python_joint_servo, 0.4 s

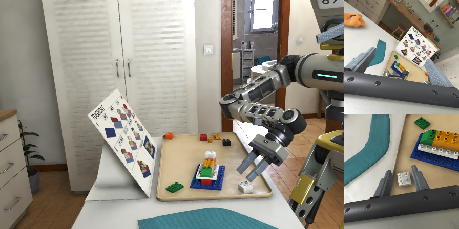R joints 66 5 -90 104 -163 101 95, 457 48 862, 75 -5 -65, -6 -100 0, 43. L joints 31 89 22 139 -83 64 61, 360 232 1215, 84 -41 -36, -25 -87 42, 110. Torso joints 358. Base. Camera 935 713 1263, -35 -90 -26, -93 37 -5
right.servo_j([1.155, 0.092, -1.579, 1.815, -2.838, 1.760, 1.659])
right.gripper.move(0.043)
left.servo_j([0.545, 1.558, 0.381, 2.420, -1.454, 1.109, 1.059])
left.gripper.move(0.110)
torso.move(0.358)
base.move(0.000, 0.000, 0.000)

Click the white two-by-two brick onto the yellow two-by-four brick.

right.servo_j([1.177, 0.093, -1.608, 1.812, -2.816, 1.742, 1.687])
left.servo_j([0.545, 1.556, 0.381, 2.420, -1.454, 1.110, 1.058])
